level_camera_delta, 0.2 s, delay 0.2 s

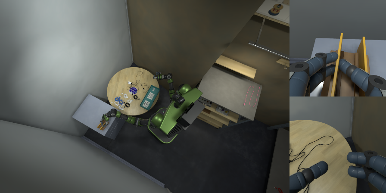R 165 1769 1018, -56 53 63, 75 0 66, 27, tips 0 -23 130, 12 21 130, -12 21 130. L -485 1741 292, -36 61 -71, -87 6 49, 0, tips 0 8 145, 12 -8 146, -12 -8 146. Base. Camera 1984, 1 93 36, 100 -1 0

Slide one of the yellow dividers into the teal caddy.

R500500500500500500501t500500500i500500500m500500500 L502474502t500485492i500512494m500512494 B500500500
